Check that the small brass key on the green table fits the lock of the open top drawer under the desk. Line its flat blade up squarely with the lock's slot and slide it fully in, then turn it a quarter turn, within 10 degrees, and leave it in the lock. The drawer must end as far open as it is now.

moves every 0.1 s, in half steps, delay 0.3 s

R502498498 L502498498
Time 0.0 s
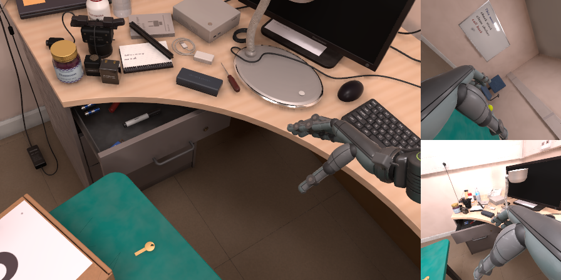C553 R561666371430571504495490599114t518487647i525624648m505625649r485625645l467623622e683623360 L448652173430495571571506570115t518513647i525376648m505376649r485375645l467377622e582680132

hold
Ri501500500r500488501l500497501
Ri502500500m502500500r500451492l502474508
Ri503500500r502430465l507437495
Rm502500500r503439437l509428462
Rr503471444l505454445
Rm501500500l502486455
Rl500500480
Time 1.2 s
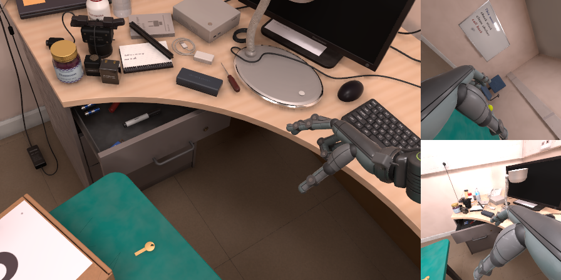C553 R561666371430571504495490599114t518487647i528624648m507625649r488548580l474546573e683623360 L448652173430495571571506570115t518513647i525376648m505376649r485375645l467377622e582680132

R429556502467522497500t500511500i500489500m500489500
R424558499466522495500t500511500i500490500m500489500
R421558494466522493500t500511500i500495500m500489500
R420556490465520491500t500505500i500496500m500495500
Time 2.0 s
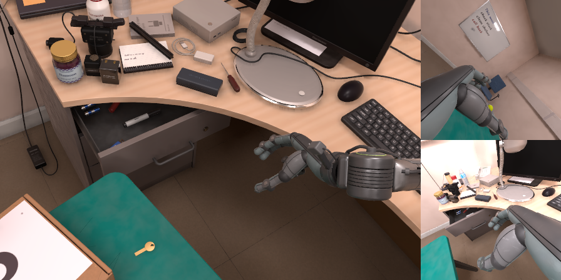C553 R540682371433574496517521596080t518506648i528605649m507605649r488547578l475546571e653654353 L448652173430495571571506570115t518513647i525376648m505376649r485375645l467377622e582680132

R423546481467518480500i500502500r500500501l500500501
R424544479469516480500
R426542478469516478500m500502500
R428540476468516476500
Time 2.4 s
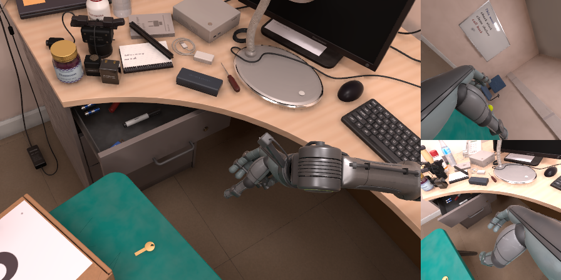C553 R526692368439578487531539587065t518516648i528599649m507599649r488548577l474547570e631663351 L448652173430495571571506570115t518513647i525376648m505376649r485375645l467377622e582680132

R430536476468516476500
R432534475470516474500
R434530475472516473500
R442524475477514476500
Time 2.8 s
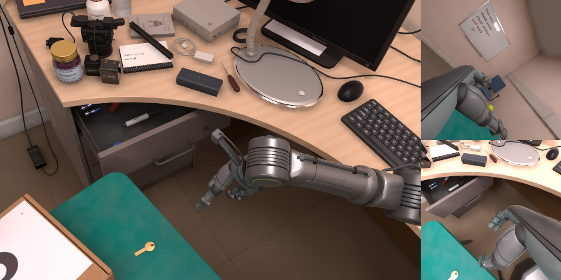C553 R513700364448582477545550574075t518509648i528603649m507603649r488548579l474546571e609666348 L448652173430495571571505570115t518513647i525376648m505376649r485375645l467377622e582680132

R455518479481510479500
R472512485487506486500
hold
hold
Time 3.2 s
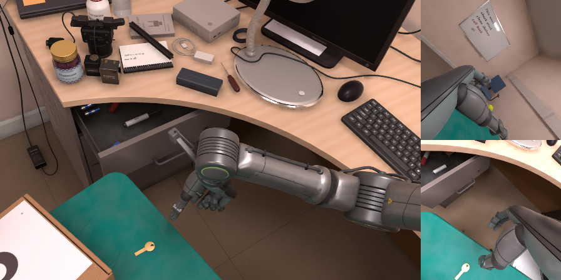C553 R502706359458585467559553561076t518509648i528603649m507603649r488548579l474546571e590665345 L447652173430495571571505570115t518513647i525376648m505376649r485375645l467377622e583680132

hold
hold
hold
hold
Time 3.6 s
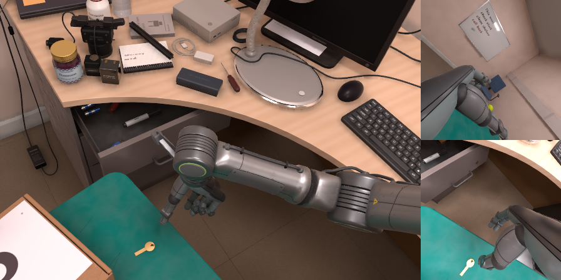C553 R500707357461585464563553557076t518509648i528603649m507603649r488548579l474546571e586664344 L448652173430495571571505570115t518513647i525376648m505376649r485375645l467377622e583680132

hold
R502496500
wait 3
R492516491502500498500t500497500i500502500m500502500
R484534483504498497500t500494500i500506500m500506500
R479550476504498497500t500493500i500507500m500507500
R476552474504498497500
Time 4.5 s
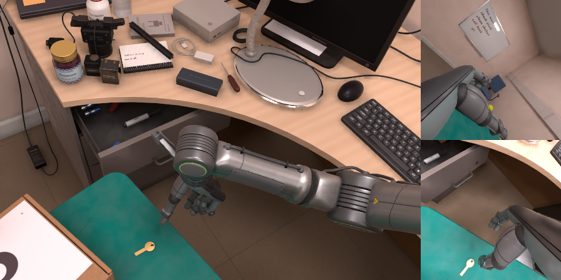C553 R500707358461585464563553557076t518509648i528603649m507603649r488548579l474546571e586664344 L448652173430495571571506570115t518513647i525376648m505376649r485375645l467377622e583680132

R476552474504498497500i500502500
R474550473
R479540476
R484530481
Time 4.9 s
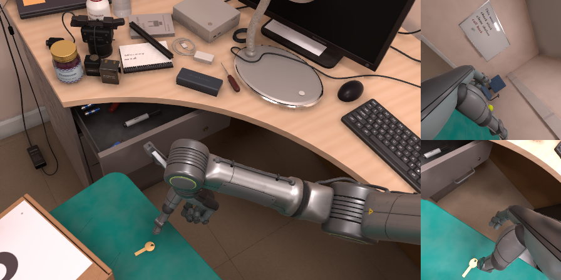C553 R496716354463586465563551559089t518502648i528610649m508610649r488548579l474546571e581667337 L447652173430495571571505570115t518513647i525376648m505376649r485375645l467377622e583680132

R492520489
R496514493
hold
R500504498
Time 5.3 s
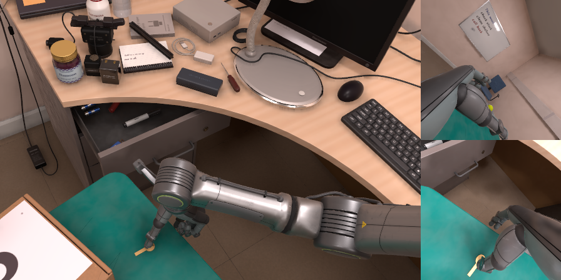C553 R492723350464587466563550560090t518502648i528610649m508610649r488548579l474546571e578668332 L447652173430495571571505570115t518513647i525376648m505376649r485375645l467377622e583680132

hold
hold
Rt500502500
R504500499
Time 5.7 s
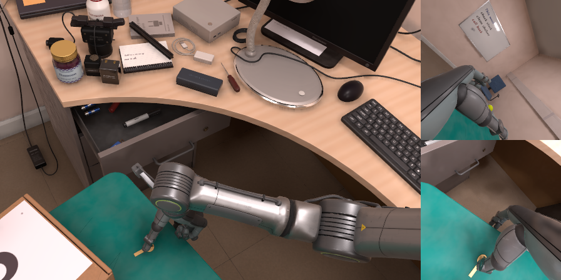C553 R492724350464587466563550560092t518500648i528610649m508610649r488548579l474546571e577668331 L448652173430495571571505570115t518513647i525376648m505376649r485375645l467377622e583680132

R509498506t501503500
R517498513
R527498523
R535498530
R540498537t500504501
R541498539
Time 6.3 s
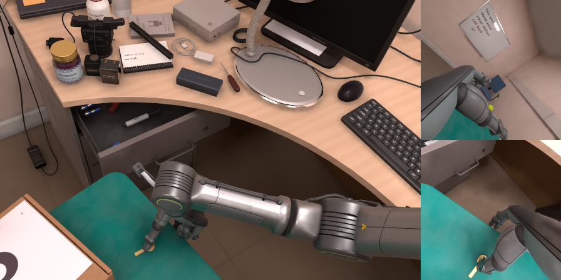C553 R493724351464587466563550560092t518500648i528610649m508610649r488548579l474546571e579668333 L447652173430495571571505570115t518513647i525376648m505376649r485375645l467377622e583680132

R540500537
R538498535
R534500528t500504500
R527500523
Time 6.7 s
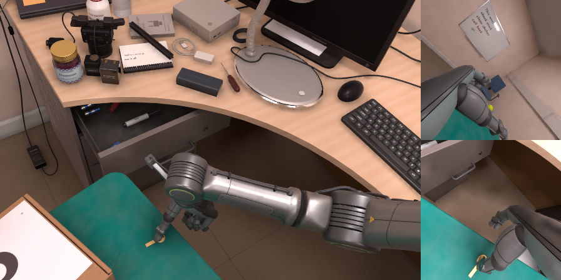C553 R500724357464587466563550560091t518501648i528610649m508610649r488548579l474546571e586667338 L448652173430495571571506570115t518513647i525376648m505376649r485375645l467377622e583680132

R517500513
hold
hold
Rt500504501
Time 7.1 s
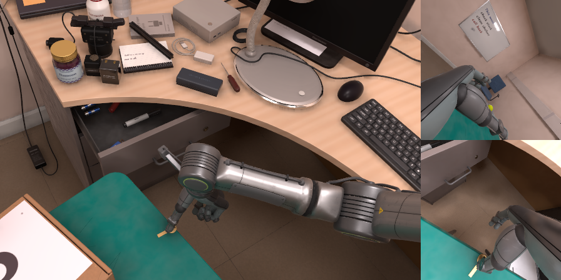C553 R505724362464587466563550560091t518501648i528610649m508610649r488548579l474546571e590667342 L448652173430495571571506570115t518513647i525376648m505376649r485375645l467377622e583680132

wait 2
R502500502t500505500
R504498501
R504496501
R504490499
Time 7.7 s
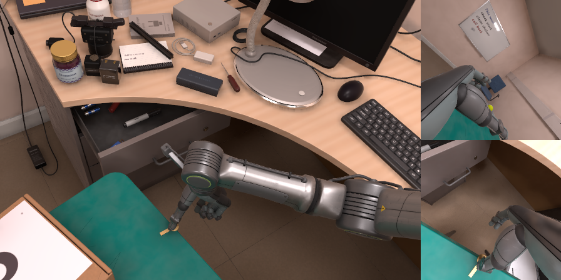C553 R506724363464587466563550560090t518501648i528610649m508610649r488548579l474546571e591667342 L448652173430495571571505570115t518513647i525376648m505376649r485375645l467377622e583680132

R502482500
R500474498t500502500
R500478498t500498500
R500486498t500496500
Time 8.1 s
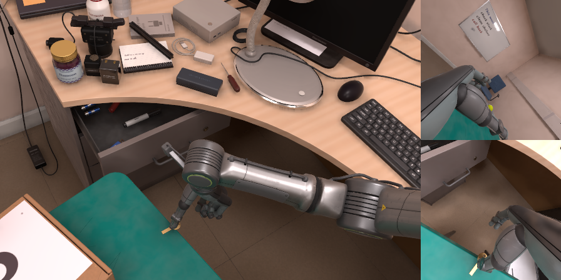C553 R506723363464587466563550560087t518505648i528610649m508610649r488548579l474546571e591666343 L448652173430495571571505570115t518513647i525376648m505376649r485375645l467377622e583680132

hold
hold
hold
R497498496491500508500t500501500i500499500m500498500
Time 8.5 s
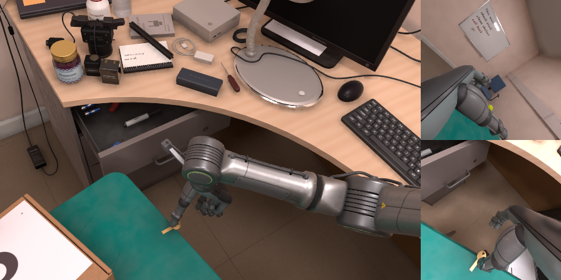C553 R506720363464587466563550560090t518502648i528610649m508610649r488548579l474546571e591666343 L448652173430495571571505570115t518513647i525376648m505376649r485375645l467377622e583680132

R494498491483500518500t500505500i500496500m500495500
R492500491478500523500t500508500i500492500m500491500
R492500489477500525500t500511500i500490500m500490500
R492500489477500525500t500511500i500489500m500489500
R491500488475500526500t500510500i500489500m500489500
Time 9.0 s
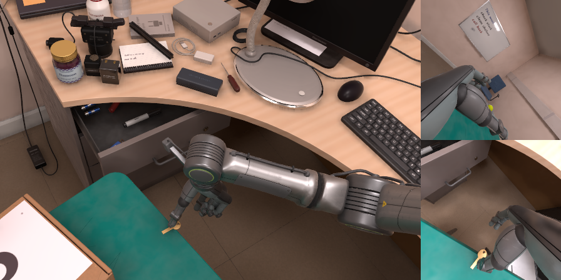C553 R505720362459582461560557557084t518505648i528607649m507607649r488548579l474546571e594665346 L447652173430495571571505570115t518513647i525376648m505376649r485375645l467377622e583680132

R489500488475500528500t500509500i500489500m500489500
R489500488475500528500t500509500i500489500m500489500
R491502488477500527500t500509500i500489500m500489500
R491502488479498525500t500510500i500489500m500489500
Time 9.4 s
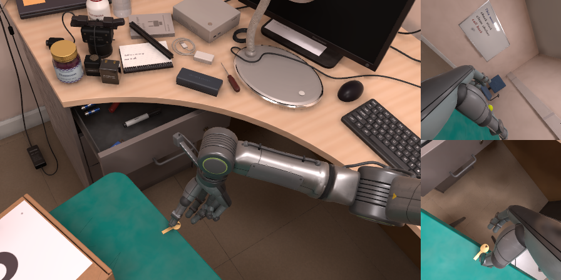C553 R502720360448569450550572547058t518517648i528594649m507593649r488548579l474546571e600664350 L448652173430495571571506570115t518513647i525376648m505376649r485375645l467377622e583680132

R494500493485500517500t500510500i500494500m500495500
Rt500510500i500494500m500495500
Rt500504500i500496500m500496500
Rt500500499i500498500m500499500
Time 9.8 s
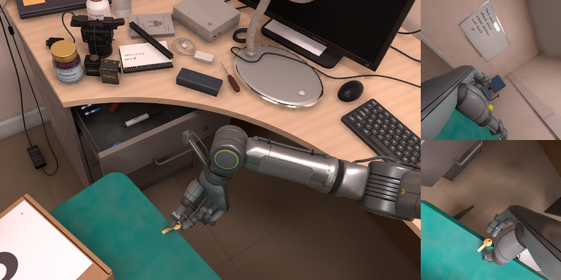C553 R500720357439553441538585537033t518528648i528580650m507579649r488548579l474546571e605663351 L448652173430495571571506570115t518513647i525376648m505376649r485375645l467377622e583680132

Rt500504499i500496499m500497499r500500499l501500498
Rt500501500i500499500m500499500r500501500l501500500
Rt500502500i500498500r500501500
Rt500505499i500497499m500497499r500500498l500500498
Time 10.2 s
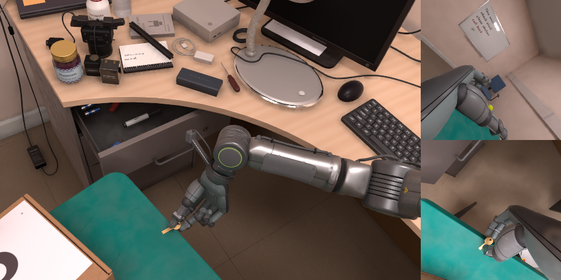C553 R500720357437550441536586535024t518534648i528576650m507576649r488548579l474546571e605663352 L448652173430495571571506570115t518513647i525376648m505376649r485375645l467377622e583680132

R501496496t500501500i500501500m501500500r500499500l500500499
Ri500501500m500501500r500500501l500500501
Rl500500501
hold
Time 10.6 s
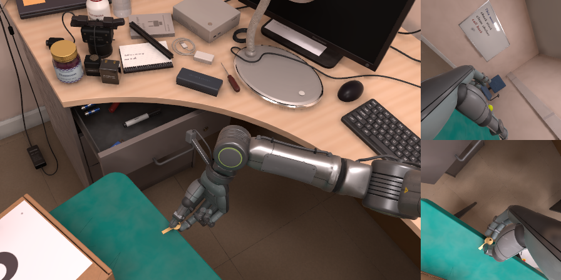C553 R500720357437550441536586535016t518539647i528572649m508573648r488548577l475547570e605663352 L448652173430495571571506570115t518513647i525376648m505376649r485375645l467377622e583680132

hold
R500500502t500503500i500497500m500497500
Rt500505500i500495500m500495500
hold
Rt500504500i500495500m500495500
Rt500504500i500495500m500495500
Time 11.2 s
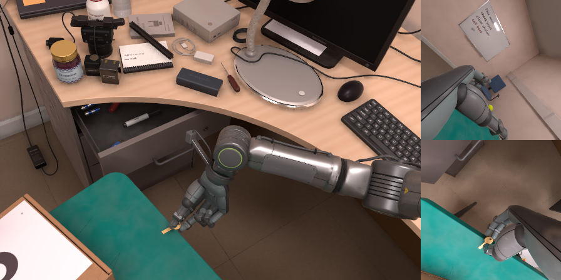C553 R500720357437550441536586535017t518539648i528573649m507574649r488548579l474547571e605663352 L448652173430495571571506570115t518513647i525376648m505376649r485375645l467377622e583680132

Ri500495500m500495500
R502498500t499504500i500495500m500495500
Rt499500500i500495500m500495500
Rt500501500i500499500m500499500
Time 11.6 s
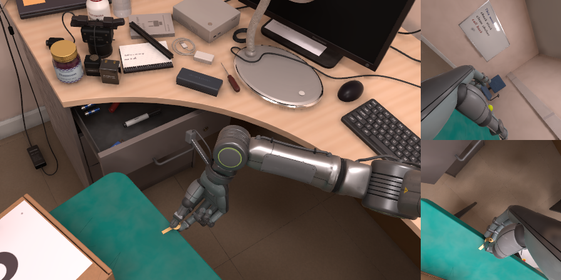C553 R500720357437550441536586535005t518544648i528567649m507567649r488548579l474547571e605663352 L448652173430495571571506570115t518513647i525376648m505376649r485375645l467377622e583680132

R502496500t501506498i499498499m500499499r500500498l501500499
R504488501t501511496i499498498m500499498r500500496l501500497
R511478506t501509497m500498498
R524468519t501509497i499495498m500496498r500500496l501501497
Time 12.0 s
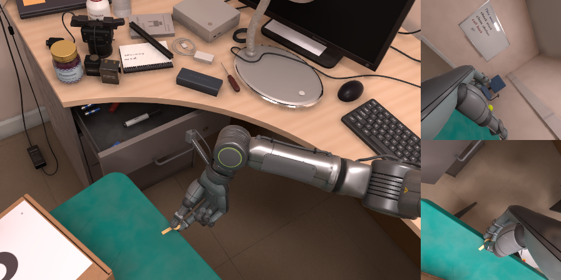C553 R500720357437550441536586535003t518543649i528563650m508564650r488548579l474547571e605663352 L448652173430495571571506570115t518513647i525376648m505376649r485375645l467377622e583680132

R537464533t501507499r500500497l501501497
R551468547t501507498r500500497
R558478551r500500497l500500497
R553486548
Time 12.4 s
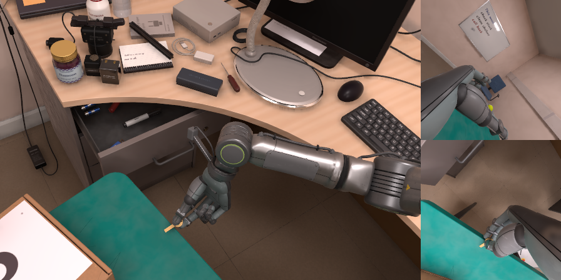C553 R502717359437551441536586535000t518546647i528563649m508564648r488548574l475547567e609660356 L448652173430495571571505570115t518513647i525376648m505376649r485375645l467377622e583680132

R545494538i499497499r500501497l500500497
R527496523
Rt501508498r500501497l500501498
hold
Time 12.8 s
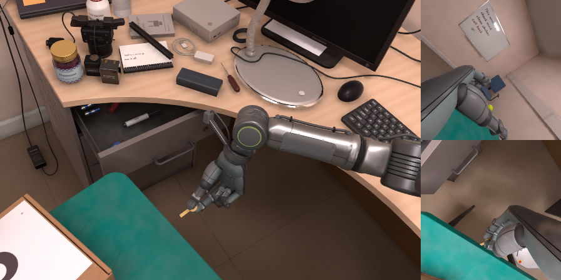C553 R511713368437550441536586535000t518546648i528563649m508564648r489548571l475548564e617655362 L448652173430495571571506570115t518513647i525376648m505376649r485375645l467377622e583680132

Rr499501498l500501499
hold
R502500502501500504500t501510497i499495499m499496499r499502499l500501499
R506512521504500520500t502516494i499492497m499494497l500501500
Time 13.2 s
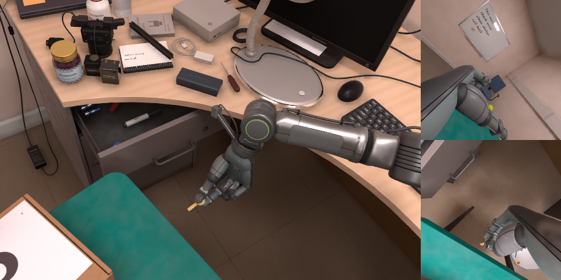C553 R513713370437550441536586535000t518546648i528563649m508564648r488549568l474549561e618654363 L448652173430495571571506570115t518513647i525376648m505376649r485375645l467377622e582680132

R511524545510502539500t502518493i498491496m499492496
R515530560516504550500t502519493i498491496
R517526564522508555500r500501499
R515520560527512554500m499492497l500500499
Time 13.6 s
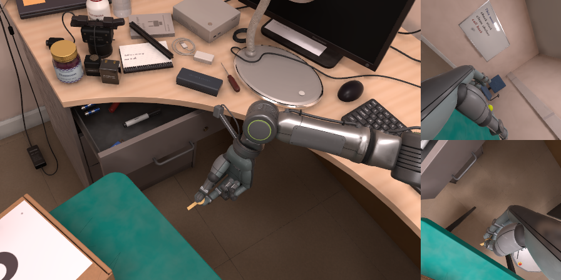C553 R513715373433545441528589537000t518547648i528563649m507563648r488551567l474550561e622654363 L447652173430495571571505570115t518513647i525376648m505376649r485375645l467377622e582680132

R514516556531516553500
R513510552534518548500
R514508550536522546500
R514502550537526541500
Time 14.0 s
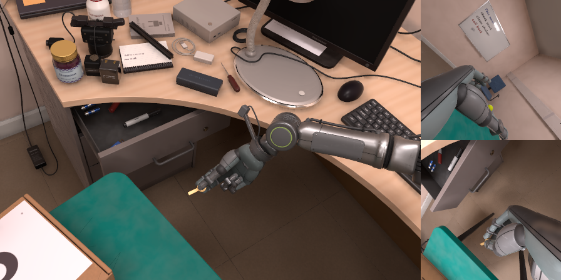C553 R515719385418529450501587549000t518547648i528563649m507563649r488551567l473550560e632655360 L448652173430495571571506570115t518513647i525376648m505376649r485375645l467377622e583680132

R516502548538530537500
R516500548541534532500
R517498541540536526500
R514496530531530520500
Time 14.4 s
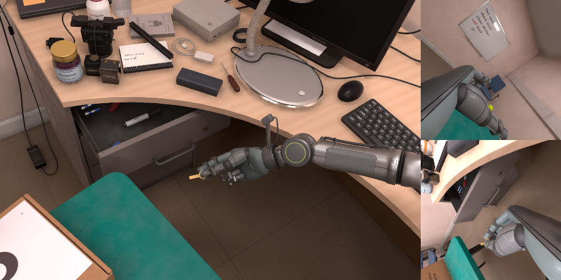C553 R516719394407516466488573567000t518547648i528563649m507563649r488551566l473550560e637659354 L448652173430495571571506570115t518513647i525376648m505376649r485375645l467377622e582680132

R510496516519520512500
R506498511512512508500
R506502509507510503500
R504502509507510503500
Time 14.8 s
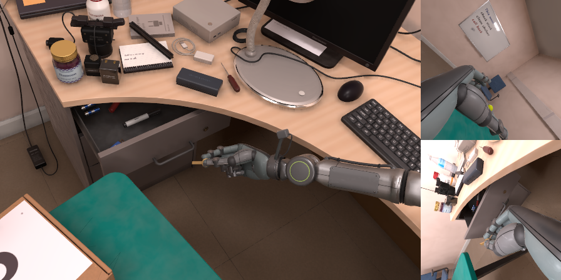C553 R518718401402508485492557582000t518547648i528563649m507563649r488551566l473550560e638664347 L448652173430495571571506570115t518513647i525376648m505376649r485375645l467377622e582680132

R504500507506510501500
R503496505506510501500e496506491 Le498500502
R505496503507508503500
R505498505507508503500
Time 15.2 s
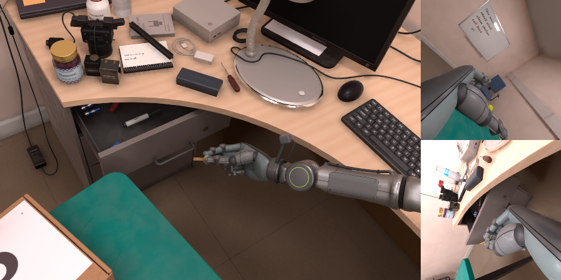C553 R519719403401507491496554584000t518547648i528563649m507563649r488551566l473550560e637665346 L448652173430495571571506570115t518513647i525376648m505376649r485375645l467377622e582680132

R506490507507508503500
R504494507507508503500
R506494511513516503500
R512494520524528505500
